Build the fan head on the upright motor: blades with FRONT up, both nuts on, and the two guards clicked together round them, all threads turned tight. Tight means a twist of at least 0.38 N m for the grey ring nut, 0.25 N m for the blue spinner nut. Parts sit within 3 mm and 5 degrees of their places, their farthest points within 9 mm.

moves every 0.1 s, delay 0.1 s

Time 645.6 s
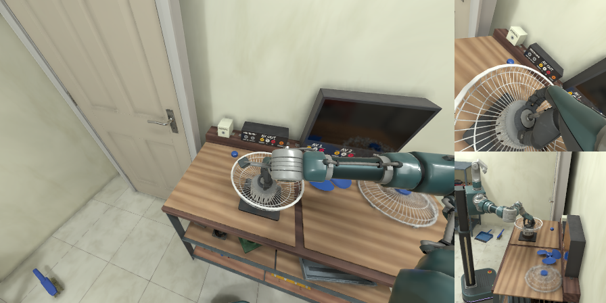C542 R532618339500600500533500594047t516513624i525575625m506576625r490542556l478542551e600552295

R499500498500551500500e462499536
R499500497500549500500e465494529
R499500497500541500500e469484521
R499499498499530500500e476480513
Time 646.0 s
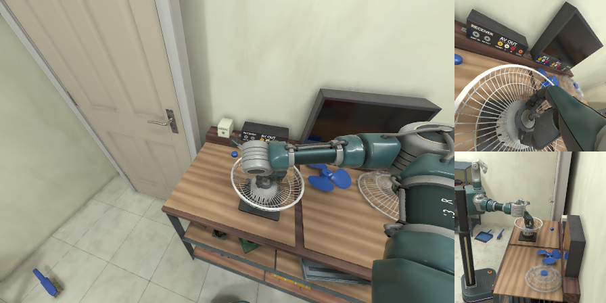C542 R532618339500600501588500548047t514513624i525575625m506576625r490542556l478542551e586549307

R499499498499516500500
hold
R499499498500501500500
hold
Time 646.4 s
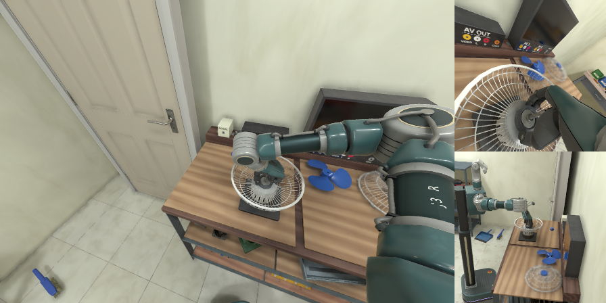C542 R532618339500600501596500529047t515513624i525575625m506576625r490542556l478542551e583546309

hold
Rt501511499i499493499m500493498
R498499498500499500500t500503500i500498500m500498500
Rt500499500i500501500m500501500
R498499498500498500500t500498500i500501500m500501500
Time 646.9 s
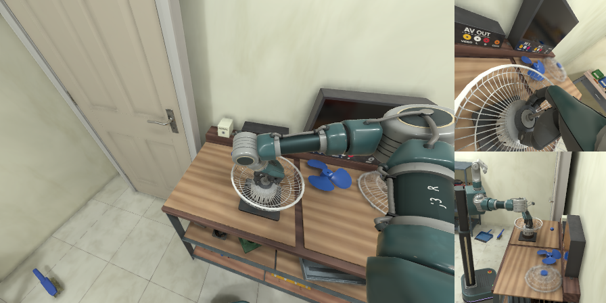C542 R532618339500600501596500529050t515512624i525576626m506577626r490542556l478542551e582546309

R499500499t500498500i500502500m500502500
R499500499500497500500t500497500i500502500m500502500
R499500499500487499500t500494500i499508500m500507500r500499502l500499501
R499499499500474499500t500495500i499509500m500507500r500497503l500499504e513496490
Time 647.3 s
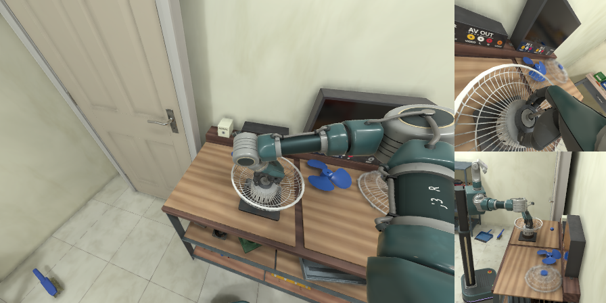C542 R532618339500600500592499539057t515509624i525580626m506581626r490542557l478541552e584545308

R499499499500462500500t500498500i499506500r500498506l500499503
R499499500500453500500r500499504l501498503e533498473
R499500499500449500500r500500503l501499504
R499499499500449500500r500500502l501499504e541506459
